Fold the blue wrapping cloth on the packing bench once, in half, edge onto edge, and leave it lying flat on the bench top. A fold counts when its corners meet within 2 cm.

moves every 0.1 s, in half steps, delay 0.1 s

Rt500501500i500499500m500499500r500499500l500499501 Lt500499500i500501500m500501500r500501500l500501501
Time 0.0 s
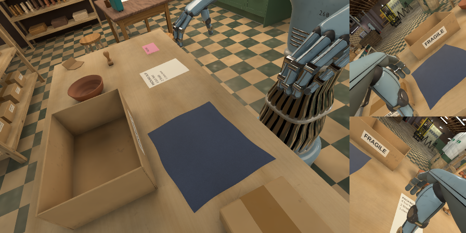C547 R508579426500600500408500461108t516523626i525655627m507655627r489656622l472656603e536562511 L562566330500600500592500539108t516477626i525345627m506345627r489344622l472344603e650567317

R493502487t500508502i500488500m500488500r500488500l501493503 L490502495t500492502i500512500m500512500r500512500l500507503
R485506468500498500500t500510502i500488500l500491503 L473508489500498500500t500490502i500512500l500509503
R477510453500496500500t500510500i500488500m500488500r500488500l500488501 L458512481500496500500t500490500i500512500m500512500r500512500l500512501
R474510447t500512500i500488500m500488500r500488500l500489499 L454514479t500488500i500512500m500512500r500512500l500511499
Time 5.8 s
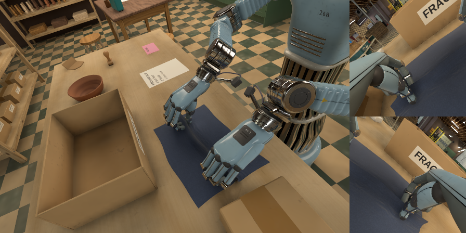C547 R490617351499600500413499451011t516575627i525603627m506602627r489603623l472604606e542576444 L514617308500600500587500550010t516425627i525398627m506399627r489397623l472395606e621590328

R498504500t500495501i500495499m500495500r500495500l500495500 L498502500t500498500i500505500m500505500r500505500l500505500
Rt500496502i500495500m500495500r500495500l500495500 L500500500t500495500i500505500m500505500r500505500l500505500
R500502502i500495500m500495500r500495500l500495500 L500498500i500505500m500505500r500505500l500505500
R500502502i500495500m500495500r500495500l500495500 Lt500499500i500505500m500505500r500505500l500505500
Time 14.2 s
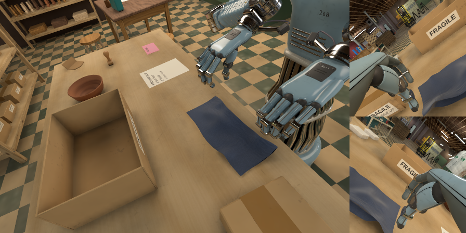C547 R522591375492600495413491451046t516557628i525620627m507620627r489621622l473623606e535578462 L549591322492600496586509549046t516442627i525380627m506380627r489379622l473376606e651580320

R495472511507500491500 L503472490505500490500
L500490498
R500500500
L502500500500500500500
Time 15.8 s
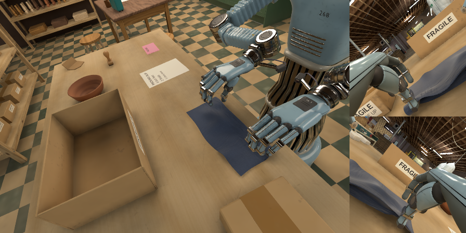C547 R520613369469594485416466458046t516557628i525620627m507620627r489621622l473623606e540592464 L543613321470594484584534542046t516442627i525380627m506380627r489378622l473376606e661603330

hold
R500502502
hold
hold
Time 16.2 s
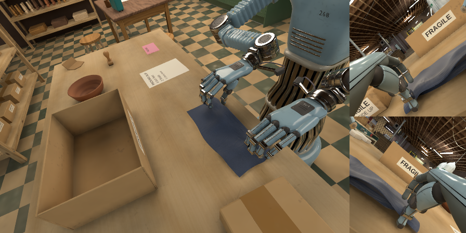C547 R519615369470594485416466458046t516557628i525620627m507620627r489621622l473623606e540593464 L543614321470594484584534542046t516442627i525380627m506380627r489378622l473376606e662603331

hold
R498500500t500505499i500495500m500495500r500495500l500495500 L498500500t500495499i500505500m500505500r500505500l500505500
R496500500
R496502500t500505499i500495500m500495500r500495500l500495500 L498502500t500495499i500505500m500505500r500505500l500505500
R498502500t500505499i500495500m500495500r500495500l500495500 L498502500t500495499i500505500m500505500r500505500l500505500
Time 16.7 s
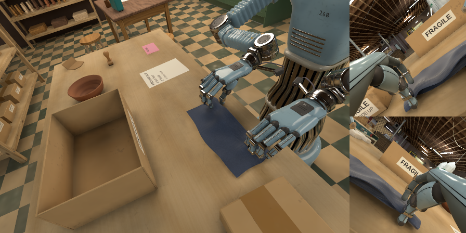C547 R519615369470594485416466458035t517564627i525615627m507615627r489616622l473618606e540593464 L543614321470594484584534542035t517436627i525385627m506384627r489383622l473381606e661603331

R498502500t500505499i500495500m500495500r500495500l500495500 L498502500t500495501i500505500m500505500r500505500l500505500
Rt499505502i500495500m500495500r500495500l500495500 L498500500t500495500i500505500m500505500r500505500l500505500
R500500500t500504500i500495500m500495500r500495500l500495500 L498500500t500495500i500505500m500505500r500505500l500505500
R498502500t500505499i500495500m500495500r500495500l500495500 L498502500t500495499i500505500m500505500r500505500l500505500
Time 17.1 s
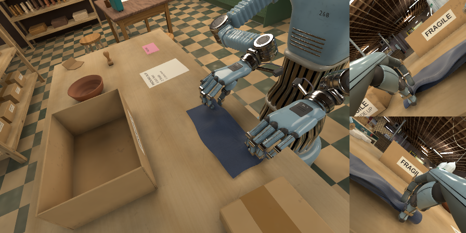C547 R518615369470594485416466458022t516570628i525609628m507609627r489610622l472612606e540593464 L542615321470594484584534542022t517430627i525391627m506391627r489390622l473388606e661604331

R498502498i500495500m500495500r500495500l500495500 L498502500i500505500m500505500r500505500l500505500
Ri500495500m500495500r500495500l500495500 Li500505500m500505500r500505500l500505500
R500500500i500494500m500495500r500495500l500495500 L500502500i500505500m500505500r500505500l500505500
R500502502i500494500m500495500r500495500l500495500 Li500505500m500505500r500505500l500505500
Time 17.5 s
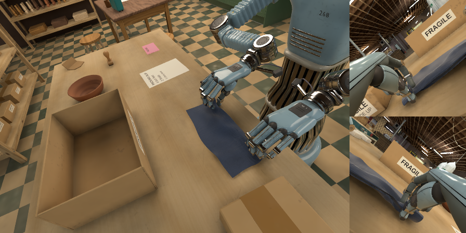C547 R518615369470594485416466458014t516573627i526604628m507603628r489604622l472605606e540593464 L542615321469594484584534542011t517425627i525397627m506397627r489396622l472394606e660604331

R500504502t500498501i499499500m500495500r500495500l500495500 L500504500t499503501i500505500m500505500r500505500l500505500
Rt500496501m500494500r500495500l500495500 Lt499506502i500506500m500505500r500505500l500505500
R498506500m500494500r500495500l500495500 L500504498i500506500m500505500r500505500l500505500
Ri500499499m500494499r500495500l500495500 L500504500i499506500m500505500r500505500l500505500
